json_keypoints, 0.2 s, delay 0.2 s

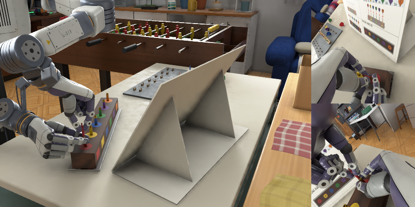R 549 -13 73, 62 74 -27, 77 -64 0, 0, tips 15 37 124, 16 55 126, 6 44 67, -10 41 59, -21 40 54. L 548 -12 108, 1 0 -100, -22 -98 0, 0, tips 14 -40 125, 16 -55 125, 6 -44 70, -10 -40 62, -21 -40 56. Base. Camera 1098 -397 448, -58 71 -40, 78 63 0
{"right": {"points": [474.5, -101.3, 105.4, 541.1, -6.4, 72.7, 556.4, -19.3, 72.6], "thumb": [15.2, 37.3, 124.0], "index": [16.5, 54.6, 125.9], "middle": [6.3, 43.6, 67.0], "ring": [-10.0, 41.4, 59.4], "little": [-21.2, 40.2, 54.1]}, "left": {"points": [546.9, -12.5, 228.3, 545.6, -21.9, 108.3, 549.9, -2.4, 108.4], "thumb": [14.5, -39.8, 124.7], "index": [16.4, -55.1, 125.4], "middle": [6.4, -43.6, 70.0], "ring": [-9.7, -40.2, 62.1], "little": [-20.8, -39.6, 55.9]}, "base": [0.0, 0.0, 0.000]}

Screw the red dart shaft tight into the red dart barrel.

{"right": {"points": [474.4, -101.4, 105.3, 541.0, -6.5, 72.7, 556.3, -19.3, 72.7], "thumb": [15.1, 42.4, 122.5], "index": [17.2, 48.9, 124.4], "middle": [6.3, 43.6, 66.8], "ring": [-10.1, 41.5, 59.2], "little": [-20.9, 40.3, 54.1]}, "left": {"points": [548.6, -10.9, 228.7, 540.6, -14.9, 108.6, 558.3, -5.6, 108.8], "thumb": [15.7, -51.4, 120.9], "index": [18.1, -45.0, 121.5], "middle": [6.5, -43.7, 65.1], "ring": [-9.6, -40.1, 57.8], "little": [-20.6, -39.4, 52.9]}}
